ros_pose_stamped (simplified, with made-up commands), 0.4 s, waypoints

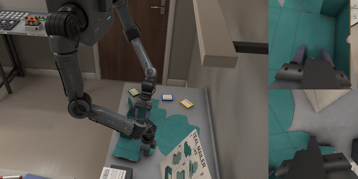R 381 -193 17, 0 -1 -100, 3 -100 1, 0. L 276 41 20, 0 -58 -82, -100 0 0, 56. Base. Camera 591 -1003 1169, -25 72 -64, 94 33 0
right_pose: {position: {x: 0.3813, y: -0.1930, z: 0.0166}, orientation: {x: 1.000, y: 0.013, z: 0.000, w: 0.004}}
right_gripper: {position: 0.0000}
left_pose: {position: {x: 0.2759, y: 0.0412, z: 0.0204}, orientation: {x: 0.673, y: -0.674, z: 0.215, w: 0.215}}
left_gripper: {position: 0.0564}
base: {forward: 0.0000, left: 0.0000, turn_left: 0.000}

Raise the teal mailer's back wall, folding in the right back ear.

right_pose: {position: {x: 0.3807, y: -0.1779, z: 0.0472}, orientation: {x: 1.000, y: 0.014, z: 0.000, w: -0.002}}
left_pose: {position: {x: 0.2750, y: 0.0417, z: 0.0108}, orientation: {x: 0.675, y: -0.675, z: 0.212, w: 0.212}}
left_gripper: {position: 0.0565}
base: {forward: 0.0001, left: 0.0001, turn_left: 0.000}
